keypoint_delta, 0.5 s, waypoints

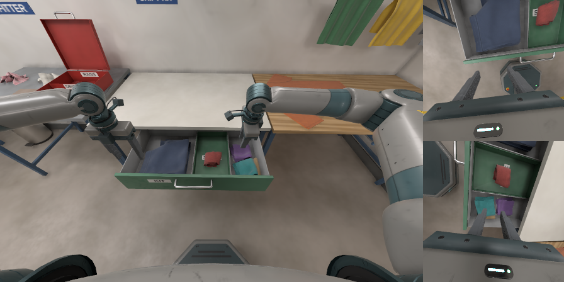R 143 496 435, 1 98 20, 0 -20 98, 40. L -327 476 339, 0 100 0, 100 0 0, 80. Base. Head 0 49. Camera 799, 0 75 66, 100 0 0

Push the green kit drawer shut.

R500501502500500500500500500 L501501501498500501498498500 B464508500 E500499
